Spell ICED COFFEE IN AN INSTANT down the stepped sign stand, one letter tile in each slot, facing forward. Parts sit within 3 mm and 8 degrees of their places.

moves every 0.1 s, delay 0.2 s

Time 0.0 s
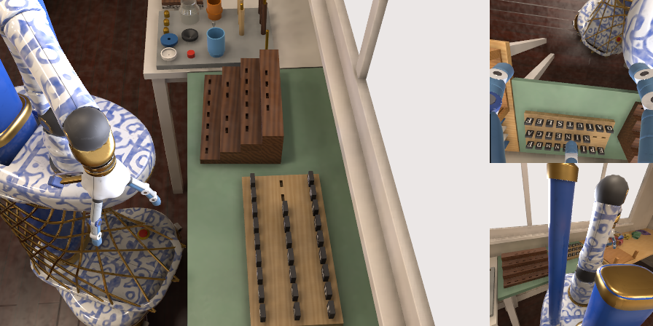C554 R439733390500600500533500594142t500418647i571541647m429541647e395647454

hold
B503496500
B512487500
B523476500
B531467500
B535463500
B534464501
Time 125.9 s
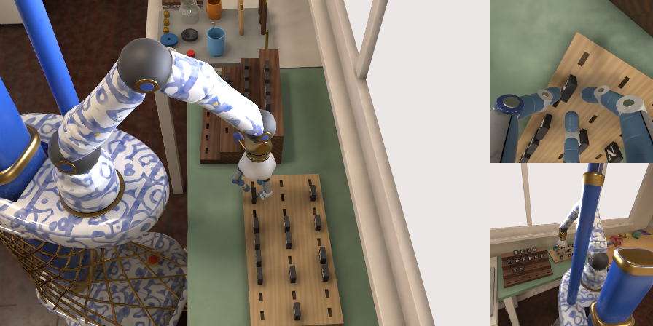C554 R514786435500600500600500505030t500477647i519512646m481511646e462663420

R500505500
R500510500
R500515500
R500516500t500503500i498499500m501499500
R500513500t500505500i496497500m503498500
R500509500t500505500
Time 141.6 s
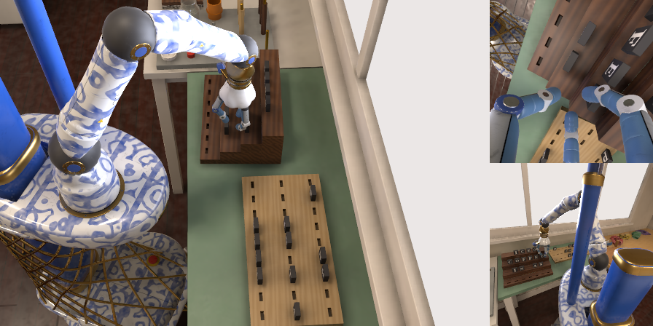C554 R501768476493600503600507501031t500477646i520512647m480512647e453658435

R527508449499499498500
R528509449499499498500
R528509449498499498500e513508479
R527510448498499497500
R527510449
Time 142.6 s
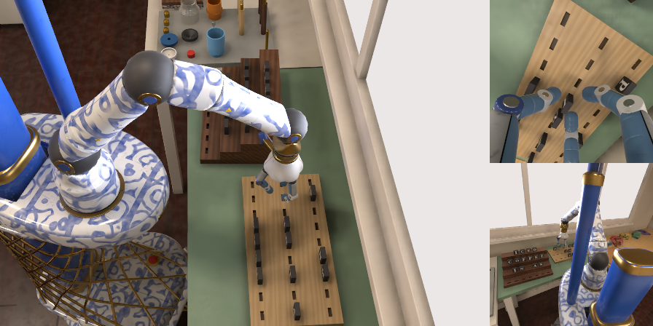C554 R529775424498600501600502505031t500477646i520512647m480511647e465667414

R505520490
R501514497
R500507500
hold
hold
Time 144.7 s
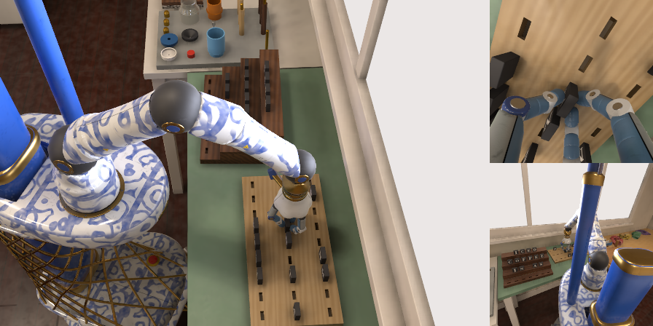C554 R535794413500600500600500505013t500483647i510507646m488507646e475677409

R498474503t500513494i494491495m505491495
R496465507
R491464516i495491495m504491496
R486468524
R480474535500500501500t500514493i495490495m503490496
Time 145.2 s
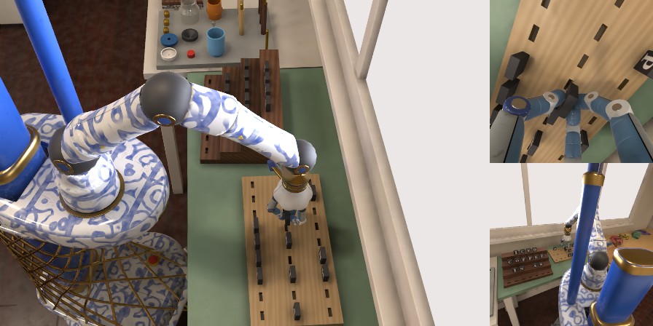C554 R534784415500600500600500504007t500483647i507506644m494506644e470672410

R476479542
R473486546i496490496
R472492548501501502500
R471495550
R471497551500500502500t500515493i497490496m502490497
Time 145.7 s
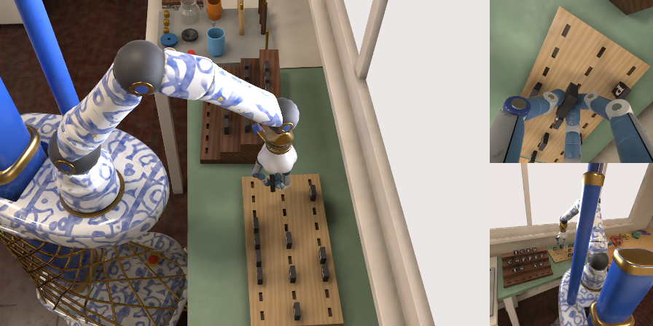C554 R523771433500600499600500505007t500483647i507506644m493506644e459662419

R472498550500500502500
R474498551500501502500
R475498552i498489497m501489497
R475498553501501502500
R476498552
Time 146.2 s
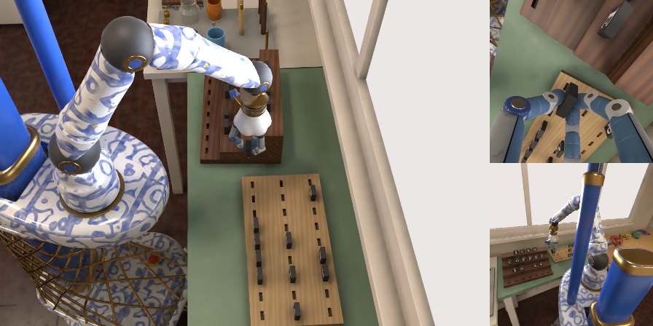C554 R509770459498600500600502503008t500483647i507506644m493506644e454658429

R477498553500500502500t500514493i490493493m510493493
R479498554
R481498554501501501500
R482497553501501501500
R482497554e508512524
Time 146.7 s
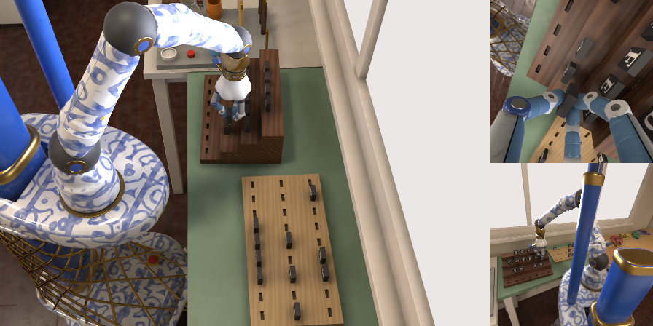C554 R497769487495600499600505502007t500483647i506506644m494506644e454659441

R483499556500500501500
R485500555501501502500
R485502555
R485505554
R486511551500500500500
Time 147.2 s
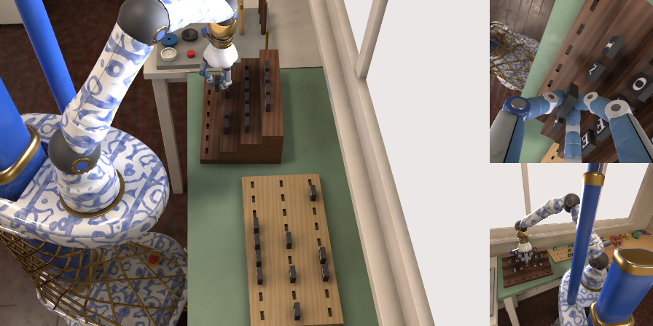C554 R488768515493600499600507501007t500483647i506506644m494506644e457666455

R488516546
R491523536
R494527526
R496530515
R499530506
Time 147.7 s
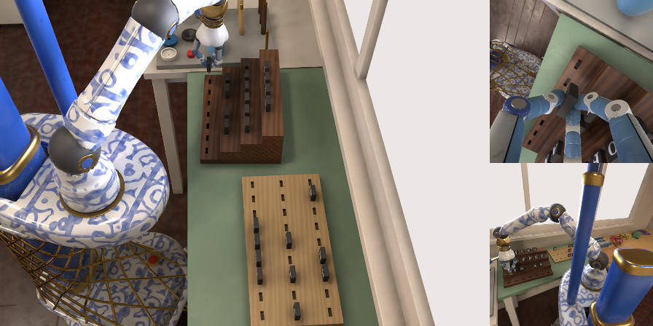C554 R482774540492600499600508500007t500483647i506506644m494506644e459679473

R500523501501501500500
R500515499
R500507499
hold
hold
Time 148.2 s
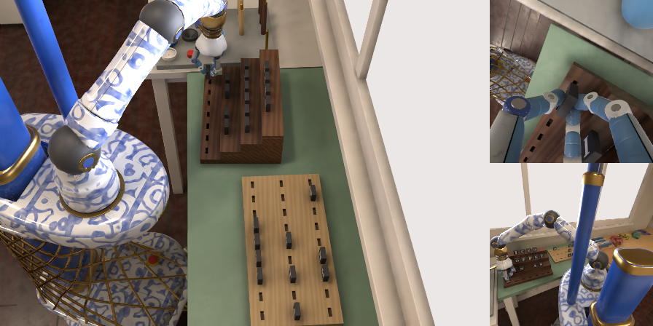C554 R481787544492600500600508500007t500483647i506506644m494506644e461687478

hold
R501500500
R503502501
R503504501
R501505500
R500506500
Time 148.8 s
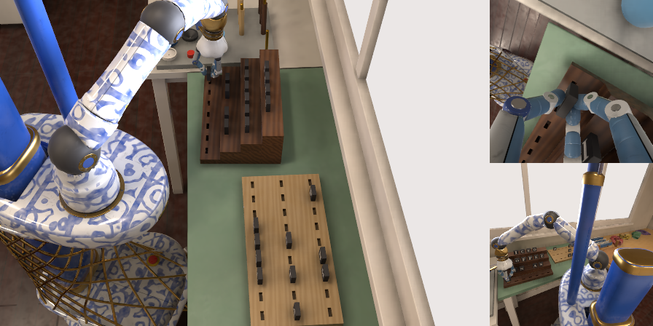C554 R482789545492600500600508500007t500483647i506506644m494506644e461687478

R500506500
R500506500
R500505499
R500505499
R500504500
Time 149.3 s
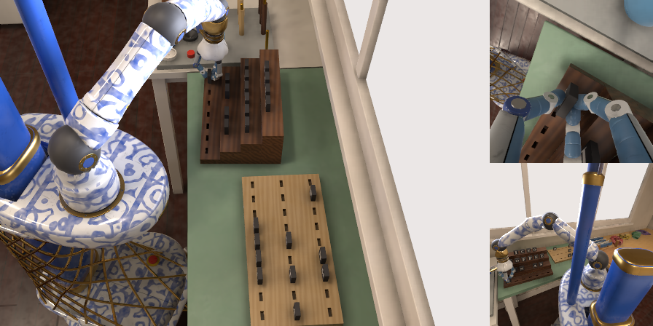C554 R482792545492600500600508500007t500483647i506506644m494506644e462689479

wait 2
Rt500513494i492492494m508492494
R500500499t500506497i496496497m504496497
R500501499t500499500i500500501m500500501
Ri501501500m499501500
Rt500499500i501501500m498501500
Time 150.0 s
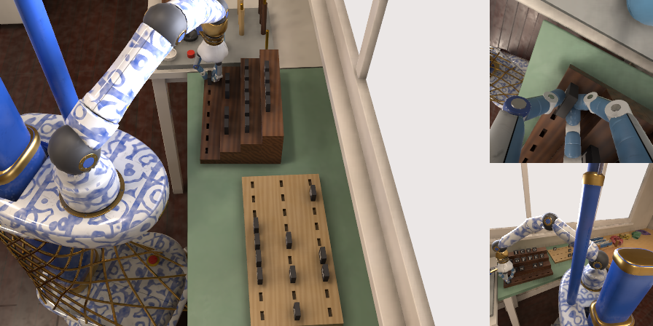C554 R482793545492600500600508500007t500483647i506506644m494506644e462690479

Rt500498499i502501499m498501499
R500499500t500497500i503501500m497501500
R500493500t500493500i511505501m490504501
R500484499t500496500i511504502m490504502
R500473494t500499500
R501465488m495501501
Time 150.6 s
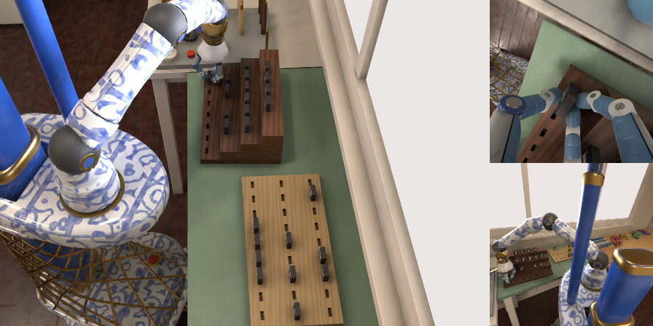C554 R482792544492600500600508500017t500478647i510509645m489509645e462689479

R503467476
R504474464
R506483453499500500500
R506490447499499499500i501500500
R507496444
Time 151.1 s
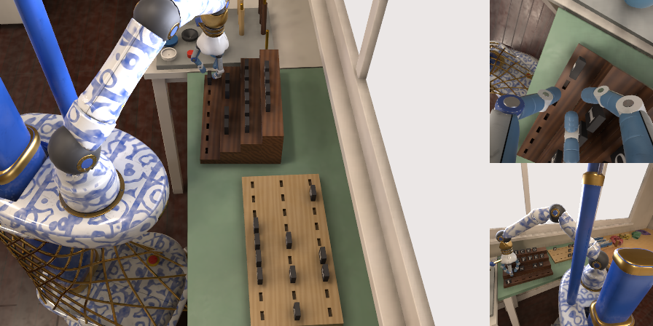C554 R483778535492600501600508500029t500477647i519512646m481511646e460677469

R508499444
R509500444500500500500e497483466
R511500444
R512500444499499499500
R514500445499499499500
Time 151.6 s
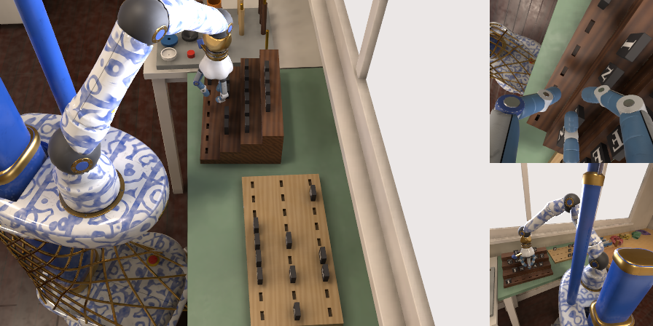C554 R486776507494600501600506501030t500477647i520512646m481511646e457664451

R516500446
R518501446499499499500
R519501446
R519500447
R521500448500500499500
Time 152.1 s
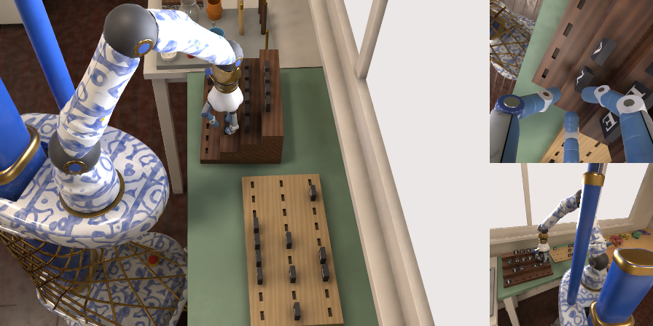C554 R494776478496600500600504502030t500477647i520512646m481511646e454659437

R523500448
R524500449499499499500
R525501449499499499500
R526501450500499498500
R527501451
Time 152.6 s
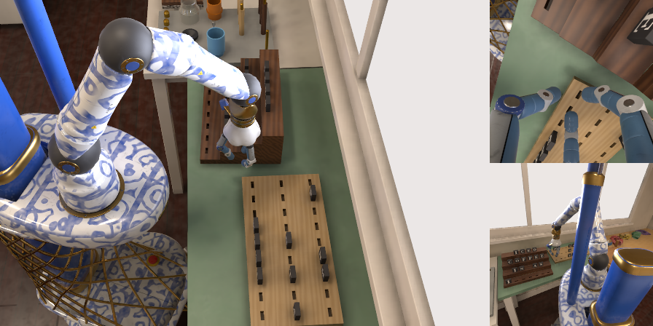C554 R505776451497600500600503503030t500477647i520512646m481511646e454658426

R529500452
R530501452499500499500
R531501452
R530501453499499498500
R530504456
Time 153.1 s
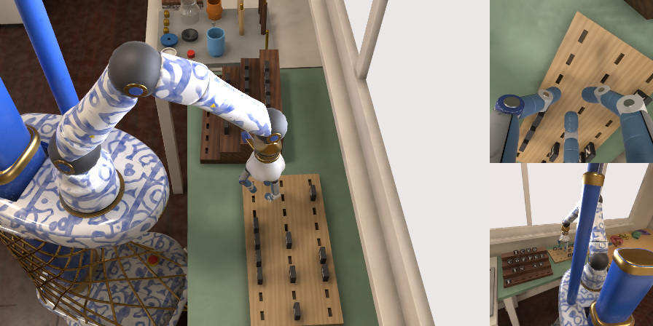C554 R519777426498600501600502504030t500477647i520512646m481511646e459662415

R528508459
R522515469
R514520481
R507518492
R502513498
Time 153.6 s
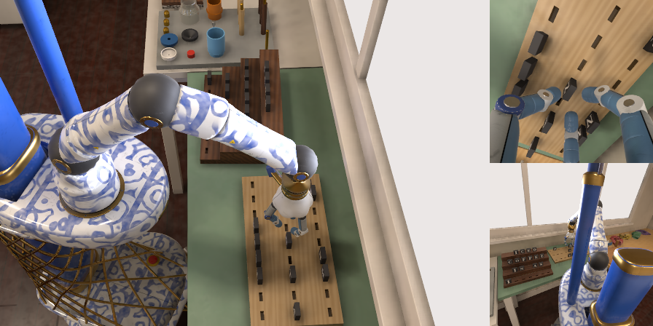C554 R533780404499600500600501505030t500477647i520512646m481511646e468671405

R500506500
hold
hold
R500505500
R500511500
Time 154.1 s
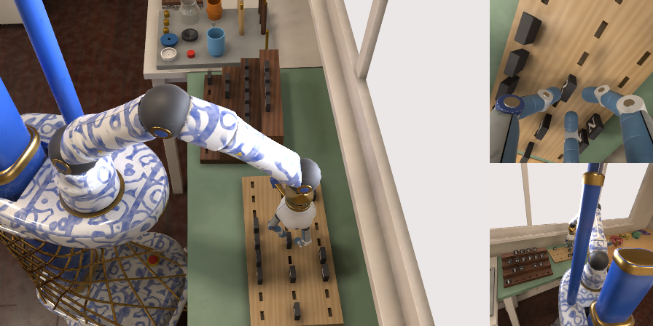C554 R535786402500600500600500505030t500477647i520512646m481511646e471675404

R499515500
R499515500t500504499i498499500m502499500
R500513500t500506499i496498500m503498500
R500509500t500505500
R500504500t500504500i496497500m504498500
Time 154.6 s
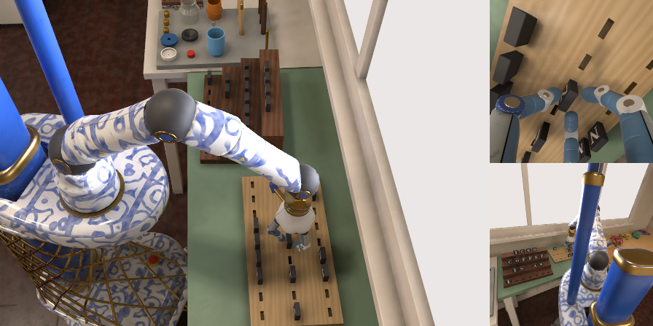C554 R535792402500600500600500505028t500479647i519511646m481511646e473677403

Rt500504500i496497500m504498500
Rt500505500i496497500
Rt500499500i496497500m499500500
Rt500502499i497498499m502498499
Rt500507496i493495495m508495496
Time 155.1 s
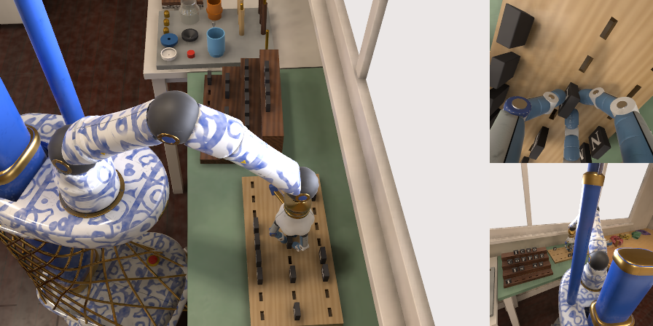C554 R535794402500600500600500505018t500484647i514509647m485509647e474679403

R500499500t500513494i489493493m513492493
R500493500t500514493i489492492m513492492
R500485501i492492495m508492495
R498474504i495491496m503492497e488486500
R494465510i496491497m502492498
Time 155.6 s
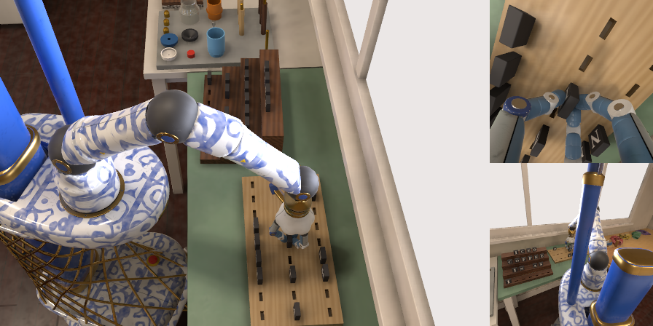C554 R535792402500600500600500505008t500484646i507507644m493508643e474678403

R488465519i497491497
R483471530t500512494i493493494m507493495
R478480539
R474486545500500502500
R472491549
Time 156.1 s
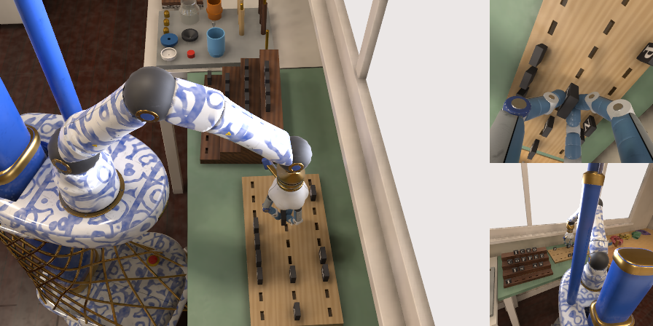C554 R530777411501600500600499505008t500484646i507507643m493507643e465668407

R472494550501501502500
R473496549
R473496549
R474496550500501502500
R475496550
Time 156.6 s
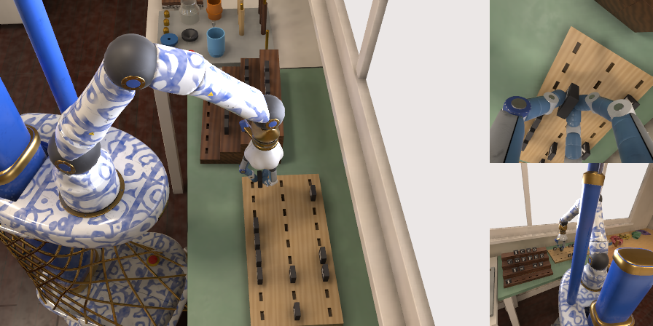C554 R515773437499600500600501504008t500484646i506507643m494507643e457660419

R476497551
R476496551501500502500
R477496552
R478496552501501502500
R479496552
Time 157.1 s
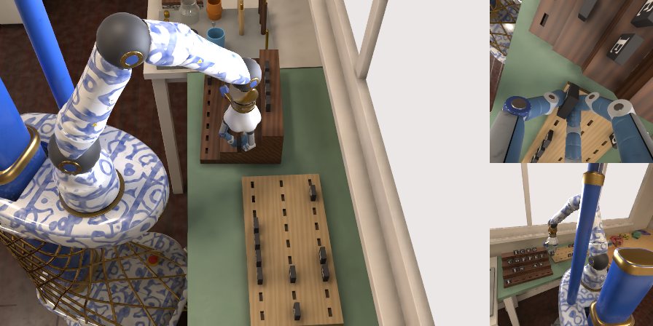C554 R502771463496600500600504503008t500484646i506507643m494507643e452657429

R481496553500501501500
R482497553500501501500
R483497553500500502500
R484497553501500502500
R485498555
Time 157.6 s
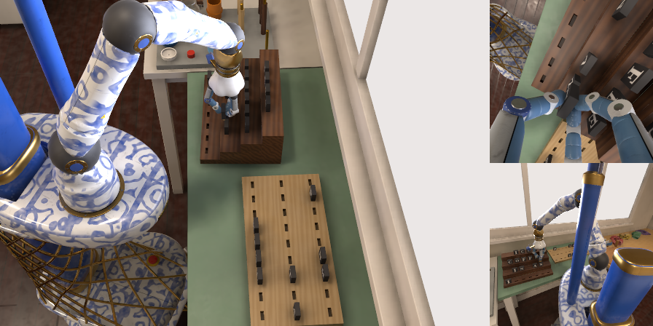C554 R493769490495600499600505501008t500484646i506507643m494507643e453659441

R485501555
R486504553500501501500e510519529
R487509549
R489515544
R491522535
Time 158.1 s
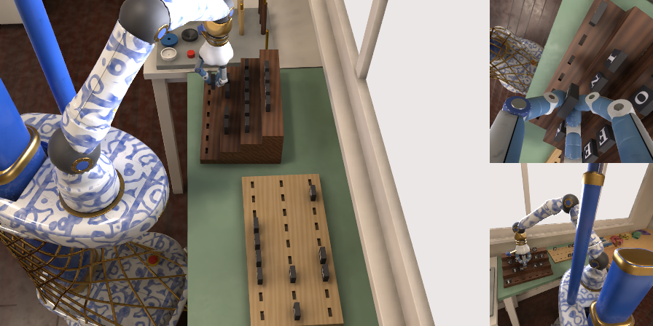C554 R485770519492600499600508500008t500484646i506507643m494507643e457666455

R493527525
R496529514i494492496
R499529506
R500523501
R500514500
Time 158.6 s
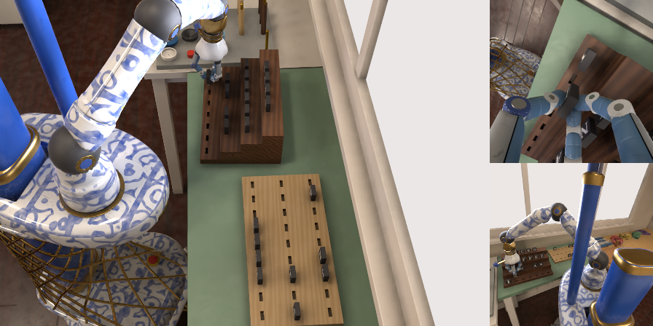C554 R481782533492600499600508500008t500484646i506507643m494507643e461677469

R500506499
hold
hold
hold
R500501500
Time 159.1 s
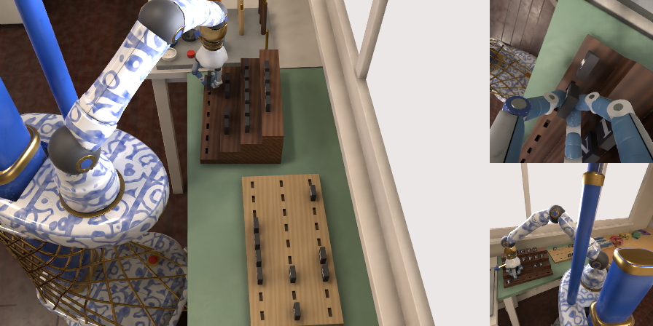C554 R482788533492600500600508500008t500484646i506507643m494507643e462680471

R499503500500501499500
R499505500499501498500
R499505500
R500506500
R500506500
R500506500
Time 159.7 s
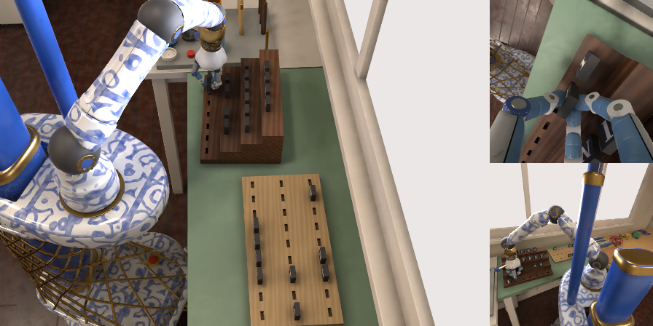C554 R481789533494600499600506499008t500484646i506507643m494507643e462681472

R500505500m505492496
R500505500
R500504500
hold
hold
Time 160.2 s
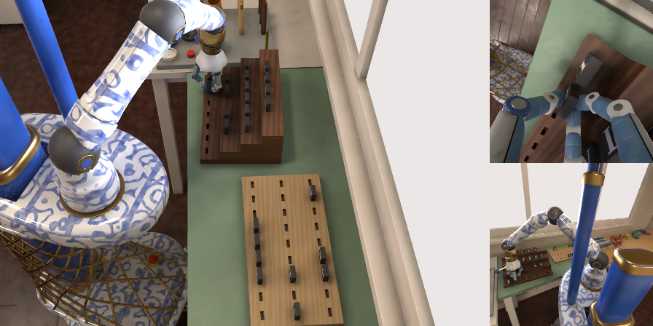C554 R481793533494600499600506499008t500484646i506507643m493507643e462682473

R500500499
hold
Rt500506497i497496498m503496498
R500501500t500499500i499500500m501500500
Ri501500500m499500500
Rt500499500i502501500m498501500
Rt500499500i502501500m498501500
Rt500498500i503501500m497501500
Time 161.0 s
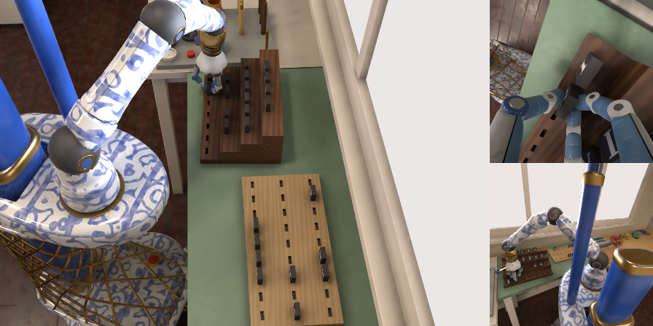C554 R481793533494600499600506499010t500482647i507508644m493508644e462683473

R500496500t500494500i509503502m492503502
R500488500t500495500i509503502m491503502
R500478498t500497500i508502502m492502502
R501468494i505501502m494501502
R503465486
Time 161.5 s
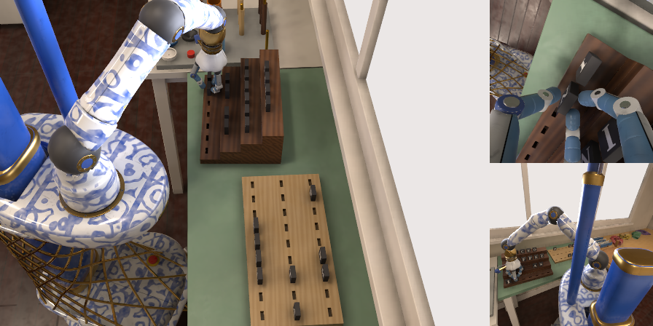C554 R481791533494600499600506499025t500477647i515511645m485511645e462682473

R506467475i502501501
R510475463
R512482453500500500500i501500500
R513490446
R514496444500499500500
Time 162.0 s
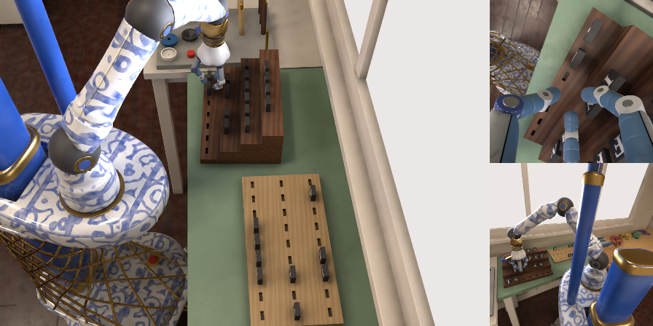C554 R484775520494600500600506499030t500477647i519512647m481511646e458671462

R515500444
R515502443e497489468
R514502443499499499500e497490470
R514503443e495491473
R514503443
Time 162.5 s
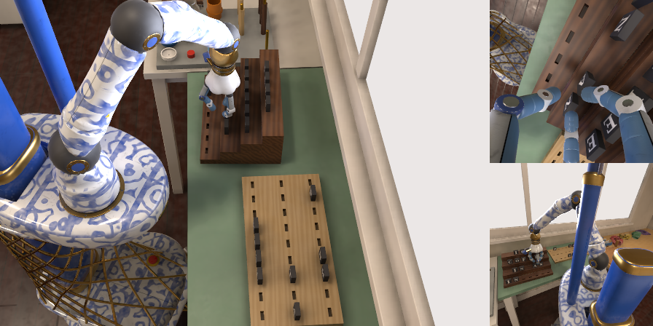C554 R491774491495600500600505500030t500477647i520511647m481511646e455661444

R514503443500500499500
R514503443500499499500
R514503443499499499500
R515503444499499499500
R514503444
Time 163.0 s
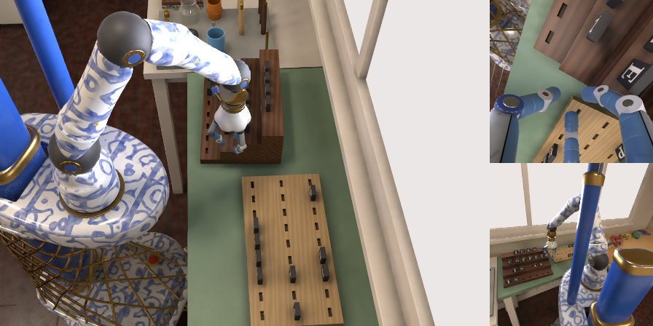C554 R498776462497600501600503502030t500477647i520511647m481511646e452657430

R513503443500499499500
R514503442
R514504443499499499500
R514504444
R513503443499500499500
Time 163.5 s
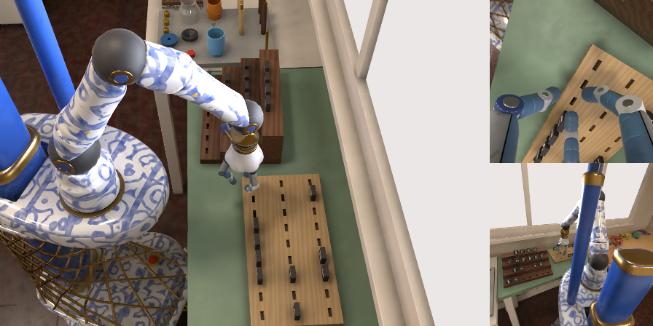C554 R506778432498600501600502504030t500477647i520511647m481511646e452657419

R513503443
R513503444500499498500
R513504446
R511506453
R509511463
